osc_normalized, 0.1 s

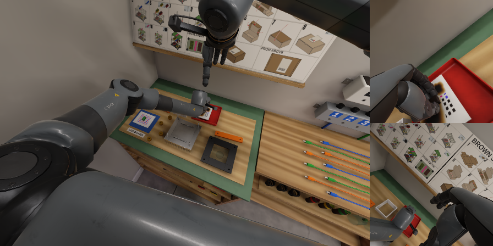R 503 49 453, 0 0 -100, 100 0 0, 96, tips 17 -13 122, 29 106 123, 6 107 125, -18 107 121. L 684 51 47, -1 -1 -100, -99 12 1, 10, tips 17 -33 124, 25 -60 125, 6 -59 125, -14 -42 56. Base. Head 16 56. Camera 119 20 712, 54 15 -83, 28 -96 0

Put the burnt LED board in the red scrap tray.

[0.000, 0.000, 0.000, 0.000, 0.000, 0.000, -1.00, 0.000, 0.000, 0.000, 0.000, 0.000, 0.000, 0.000, 0.000, 0.000, 0.000, 0.000, 0.000, 0.003, 0.000, -0.015, 0.000, 0.000, 0.000, 1.00, 0.000, 0.000, 0.000, 0.000, 0.000, 0.000, 0.000, 0.000, 0.000, 0.000, 0.000, 0.000, 0.000, 0.000, 0.000, 0.000, 0.000]
